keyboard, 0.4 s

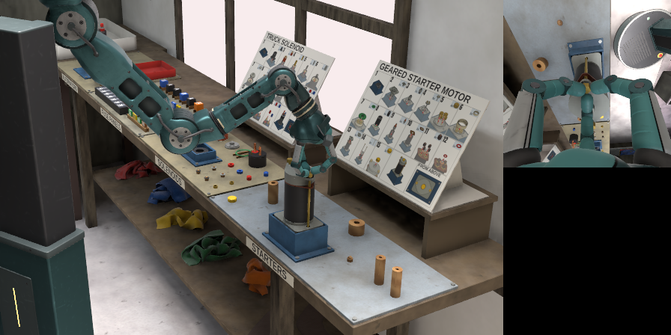R 137 736 1643, 0 100 0, -99 0 15, 10, tips 0 -11 136, 13 7 139, -12 7 139. Base. Camera 951, 0 40 92, 100 0 0

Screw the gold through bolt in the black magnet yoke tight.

> f10 e22 x3 thumb 0 -1 0 index -1 -1 0 middle 2 -1 -2
